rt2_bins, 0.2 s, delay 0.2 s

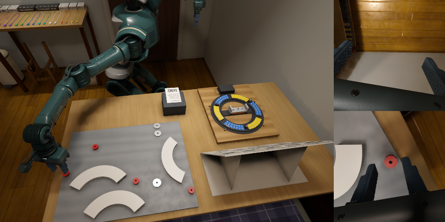R -156 -807 75, -1 -14 -99, -99 10 0, 39. L 389 151 265, 0 0 -100, 0 100 0, 110. Base. Camera 277 -1088 792, -3 65 -76, 100 6 1

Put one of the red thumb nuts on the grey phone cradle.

0 128 129 112 128 128 127 165 128 128 128 128 128 128 0 128 128 128
